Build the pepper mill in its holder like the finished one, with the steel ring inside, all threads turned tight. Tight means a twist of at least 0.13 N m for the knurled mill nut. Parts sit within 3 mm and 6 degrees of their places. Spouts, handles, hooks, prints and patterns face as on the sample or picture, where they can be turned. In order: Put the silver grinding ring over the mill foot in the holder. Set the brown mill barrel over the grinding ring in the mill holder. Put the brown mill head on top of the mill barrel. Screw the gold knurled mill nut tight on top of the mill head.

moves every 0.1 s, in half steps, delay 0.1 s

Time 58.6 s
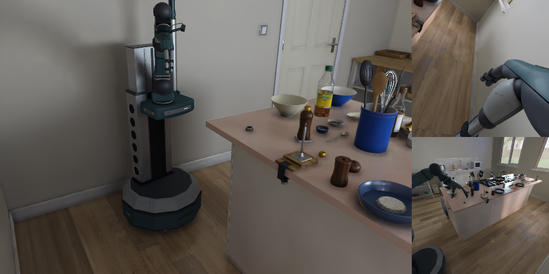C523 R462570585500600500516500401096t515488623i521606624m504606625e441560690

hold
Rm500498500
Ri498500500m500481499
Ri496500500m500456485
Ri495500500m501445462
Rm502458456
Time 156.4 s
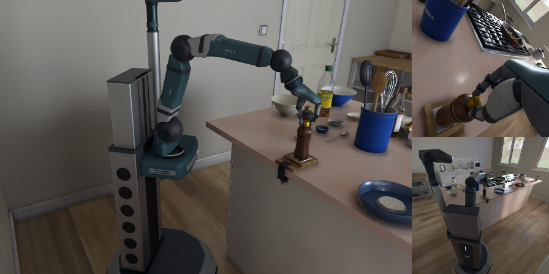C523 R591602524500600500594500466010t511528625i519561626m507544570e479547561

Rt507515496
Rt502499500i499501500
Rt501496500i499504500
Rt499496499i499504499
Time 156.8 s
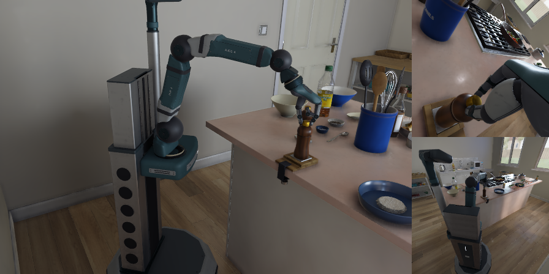C523 R591602524500600500594500466012t517527625i516563626m507544570e479546561

Rt494498499i504502499
Rt488501500i511499500
Rt485506500i514495500
Rt488508500i511493500
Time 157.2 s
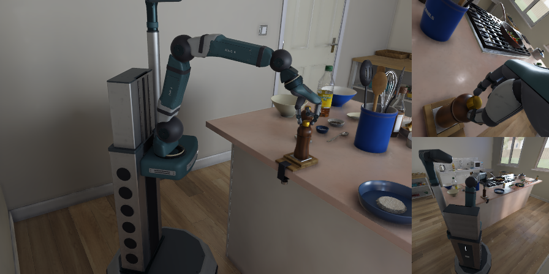C523 R591602524500600500594500466015t508525625i523565626m507544570e479546561

Rt496509499i503492499
Rt505511499i496489498
Rt510513499i493487497
Rt512508500i495491498
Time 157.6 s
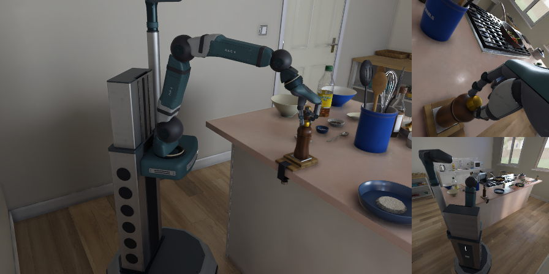C523 R591602524500600500594500466001t502534624i528556625m507544570e479546561

Rt511508499i495492497
Rt512508498
Ri494491496
Rt512510497i494491495
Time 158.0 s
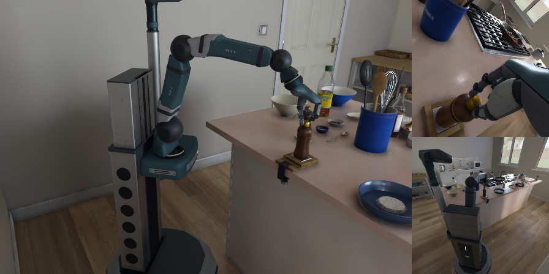C523 R591602524500600500594500466004t505532625i526557626m507544570e479546561

Rt512511497i494490495
Rt512512496i494490495
Rt512513496
Ri498488496
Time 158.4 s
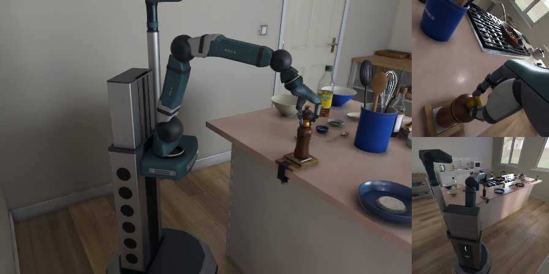C523 R591602524500600500594500466008t510529625i518560626m507544570e479547561

Rt506499500i498501501
Rt505497500i498504501
Rt505496500i498505500
R499500498t499497500i502504500
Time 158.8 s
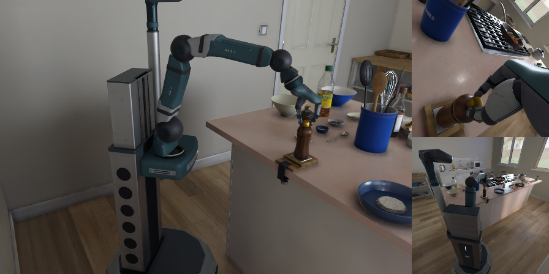C523 R591602524500600500594500466013t515526625i515564626m507544570e479546561

Rt491500500i508501500
Rt485504500i513496500
Rt486507500i513493500
Rt493508500i507492499
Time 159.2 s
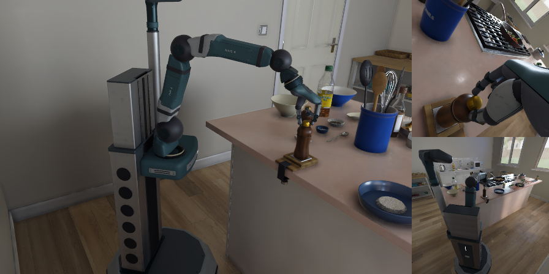C523 R591602524500600500594500466013t505526625i526564626m507544570e479546561

Rt502511499i499490498
Rt509513498i494487496
Rt510512498i493488496
Rt511507499i495491497
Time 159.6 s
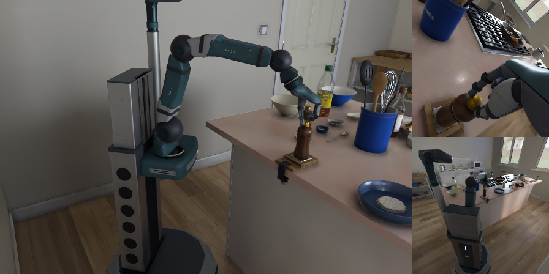C523 R591602524500600500594500466000t502535624i528555625m507544570e479546561

Rt511507499i494492497
Rt512507498
Rt513508498i494491496
Rt514509498i494491496
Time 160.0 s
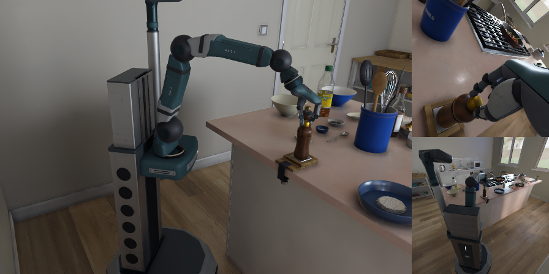C523 R591602524500600500594500466003t503532624i525557626m507544570e479546561

Rt514510497
Rt514512497i495490496
Rt514513497
hold
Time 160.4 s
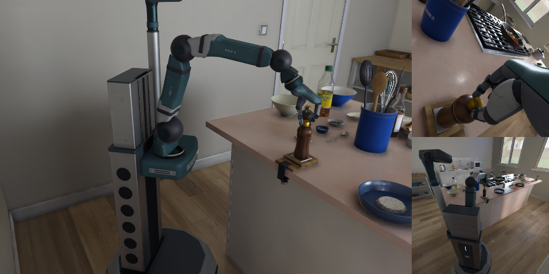C523 R591602525500600500594500466008t507529624i518560626m507544570e479546561

Rt509498500i497504500
Rt510495500i498507500
Rt508495500i499506500
Rt497498500i505503500
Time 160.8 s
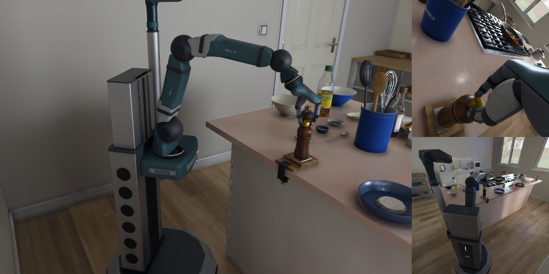C523 R591602525500600500594500466014t515526624i515564626m507544570e479546561

Rt488503500i512498500
Rt485507500i514494500
Rt490508500i510492500
Rt498509500i502491499
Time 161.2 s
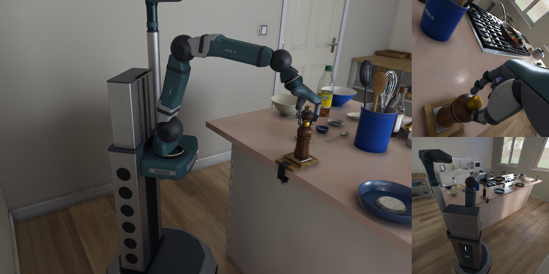C523 R591602524500600500594500466010t502528625i529562626m507544570e479546561

Rt506512499i495488497
Rt510513499i492487496
Rt511508499i494491497
Rt511508499
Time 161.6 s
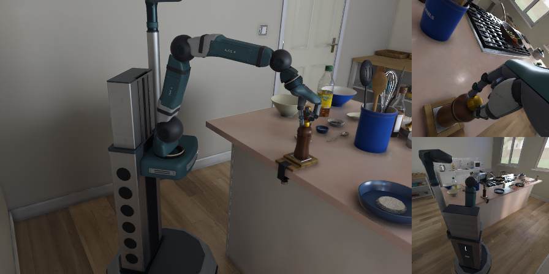C523 R591602524500600500594500466001t502534625i527556626m507544570e479546561

Rt512508498i495492496
Rt512509498i494492496
Rt514509498i494492496
Rt515510497i494491496
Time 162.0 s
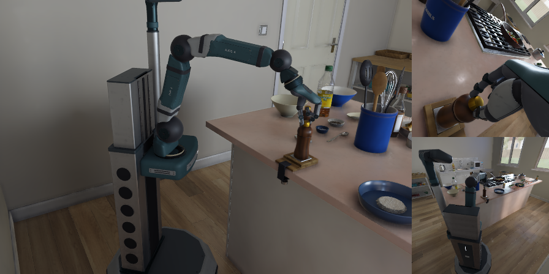C523 R591602525500600500594500466004t503532624i523557625m507544570e479546561

Rt516511497i495491496
Ri496490496
hold
Rt512511498i498492498
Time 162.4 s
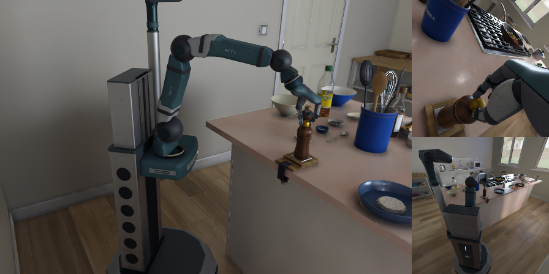C523 R591602525500600500594500466008t504529624i518558625m507544570e479546561

Rt512504499i498500499
Rt513497500i498507500
Rt511496500i498507500
hold
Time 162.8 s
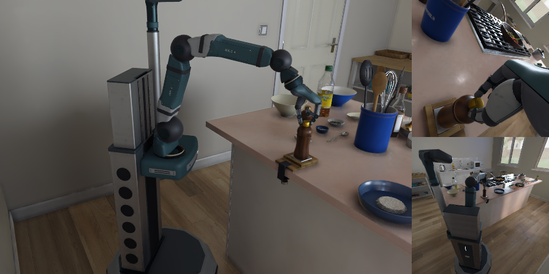C523 R591602525500600500594500466013t513526624i516563625m507544570e479546561

Ri500502500
Rt500499500
hold
Rt500501500i500501500m500500501
Rt499501500i500502500m500500502
hold
Rt499499500i500503500m500500502
Rm499500502
R500502500
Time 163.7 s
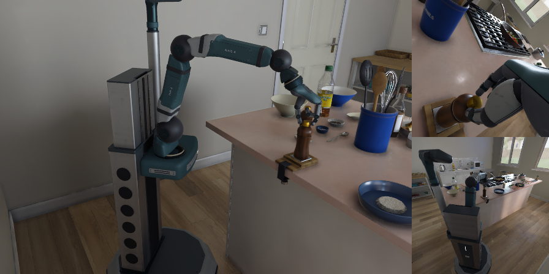C523 R591602524500600500594500466017t515524624i516569625m507544572e479546561

Rm500500502
hold
R500502500
hold
hold
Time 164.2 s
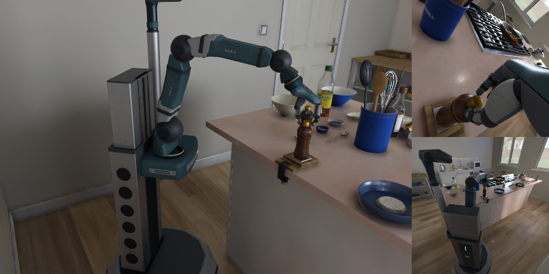C523 R591602524500600500594500466018t515524624i516570625m506544575e479546561

R500502500
hold
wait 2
R500502500
hold
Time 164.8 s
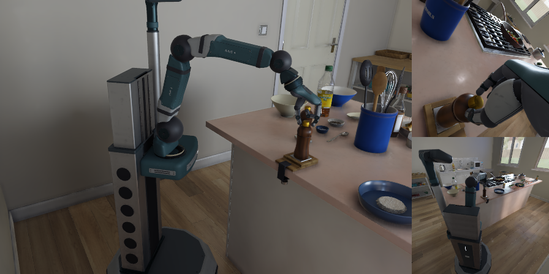C523 R591603524500600500594500466018t515524624i516570625m507544575e479547561

hold
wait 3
R500498500
R500496500
R500496500
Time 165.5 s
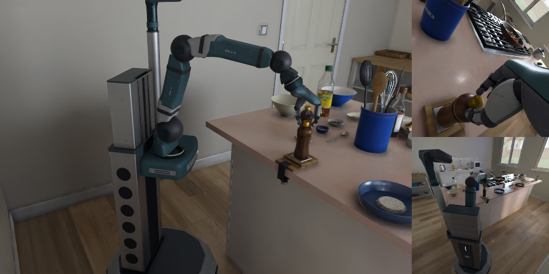C523 R591603524500600500594500466018t515524624i516570625m507544575e479547561

R498496500
R498496500
hold
hold
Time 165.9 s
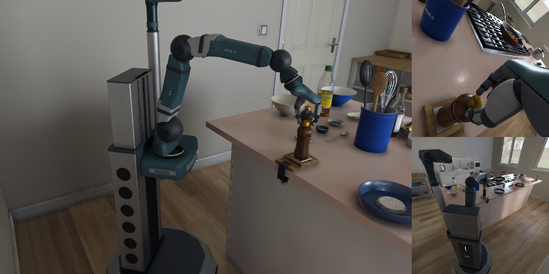C523 R591602524500600500594500466018t515524624i516570625m507544575e479546561

hold
Rt500504500i500495500
hold
Ri500495500
Rt500503500i500495500
Rt500500501i500495500
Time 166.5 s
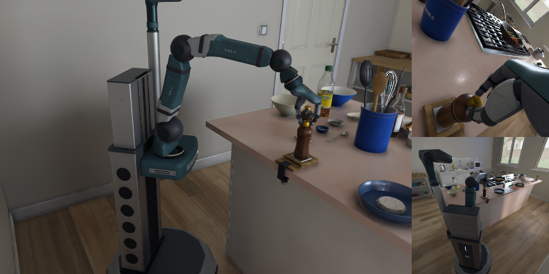C523 R591602524500600500594500466013t515527624i516565625m507544575e479546561

Rt500499500i500499499
Rt500504499i500495498m500500499
Rt500509498i501491497m500500497
Rt501511497i502489497
Rm500500497
Rt501511497i502489497m500500497
Ri501489497m500500497
Rm500500497
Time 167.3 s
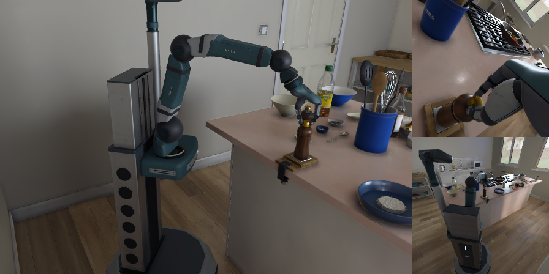C523 R591602524500600500594500466010t515529624i516562625m507544571e479546561

Rm500500497
hold
Rm500500497
hold
Rm500500497
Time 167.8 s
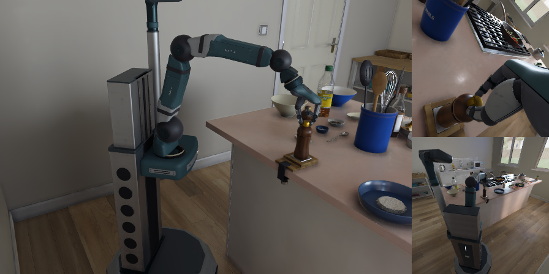C523 R591602524500600500594500466010t515528624i515562625m507544566e479546561

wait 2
R500498498t501505499i501494499
Rt501500500i500499500m500500501
R500498500t500498500i500502500
R500496500t500496500i500504500
R500492500t500490500i500512500m500500502
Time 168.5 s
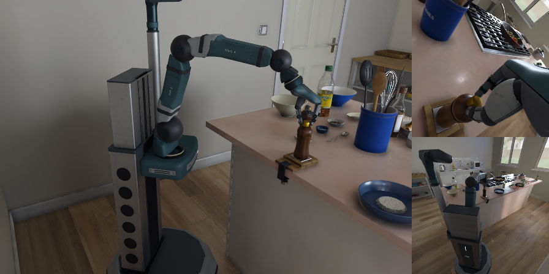C523 R591602524500600500594500466013t516527624i515563626m507544564e479546561

R500488500t500487500i500515500m500500504
R500474500t500491500m500499507
R496460501m499500506
R484446504m499500505
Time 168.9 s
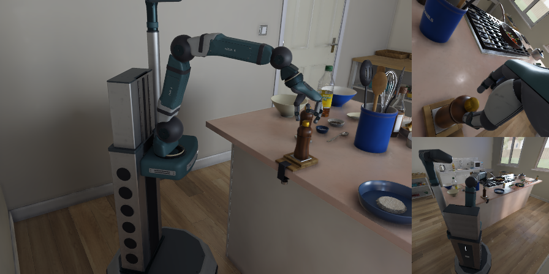C523 R591597524500600500594500466032t515515624i515579625m507543570e479546561

R473436509
R459436514m500500502
R450442516
R455456515
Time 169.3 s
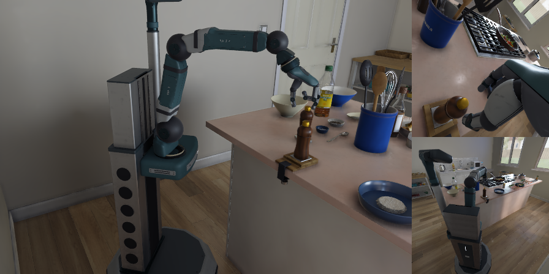C523 R585585526500600500594500466033t515514624i515580625m506544574e474546563

R468470510
R484484506
hold
hold
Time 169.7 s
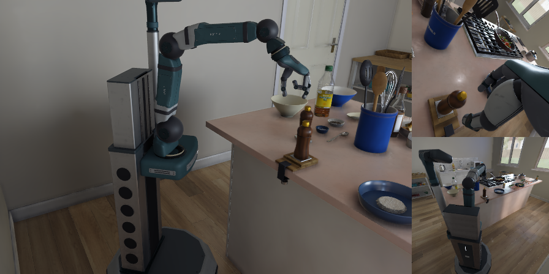C523 R578578529500600500594500466033t515514624i515580625m506544574e468545565

hold
R500500498500500500500
hold
R500500500
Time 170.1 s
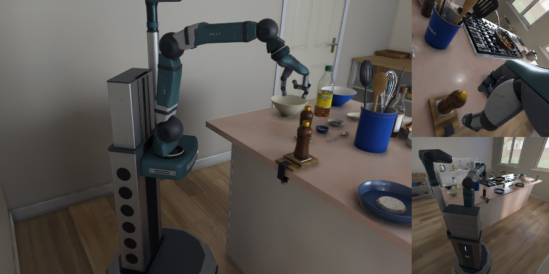C523 R578578529500600500594500466033t515514624i515580625m506544574e468545565

hold
hold
hold
hold
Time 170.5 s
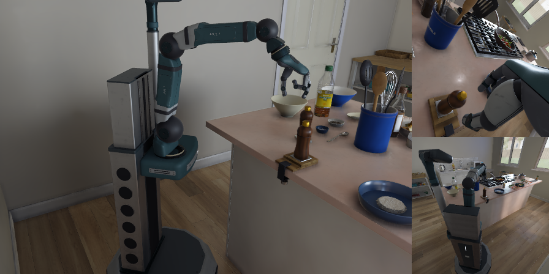C523 R578578529500600500594500466033t515514624i515580625m506544574e468545565

done
